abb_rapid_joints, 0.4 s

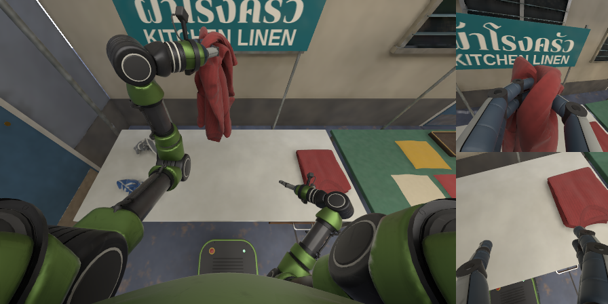R joints 44 -21 130 54 -99 57, 403 -343 1053, 60 -12 -79, -19 -98 0, 126, tips 0 -75 146, 12 74 147, -12 74 147. L joints -5 46 132 50 -99 97, 620 67 1574, 94 -25 -22, -25 -97 0, 2, tips 0 15 146, 12 -4 147, -12 -5 146. Torso joints 774. Base. Head 0 55. Camera 106 -1 1768, 57 0 -82, 0 -100 0
T_ROB_R: MoveAbsJ [43.7,-20.6,130.1,53.5,-99.0,57.3], vmax, fine, tool0;
T_ROB_R: g_MoveTo 126.1;
T_ROB_R: Set_thumb [0.0,-74.9,145.6];
T_ROB_R: Set_index [11.5,73.7,146.7];
T_ROB_R: Set_middle [-11.5,73.7,146.7];
T_ROB_L: MoveAbsJ [-5.0,46.1,132.2,50.1,-98.5,96.8], vmax, fine, tool0;
T_ROB_L: g_MoveTo 2.1;
T_ROB_L: Set_thumb [0.0,14.7,146.4];
T_ROB_L: Set_index [11.5,-4.2,147.5];
T_ROB_L: Set_middle [-11.5,-4.7,146.5];
Set_torso [773.7];
Set_base [0.0,0.0,0.0];
Set_head [0.0,55.1];

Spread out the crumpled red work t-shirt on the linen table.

T_ROB_R: Set_index [11.5,73.6,146.8];
T_ROB_R: Set_middle [-11.5,73.6,146.8];
T_ROB_L: MoveAbsJ [-4.9,46.6,132.1,50.3,-98.2,96.6], vmax, fine, tool0;
T_ROB_L: g_MoveTo 0.0;
T_ROB_L: Set_thumb [0.0,-21.1,124.5];
T_ROB_L: Set_index [11.5,23.3,130.9];
T_ROB_L: Set_middle [-11.5,21.4,131.3];
Set_base [0.1,0.0,0.0];
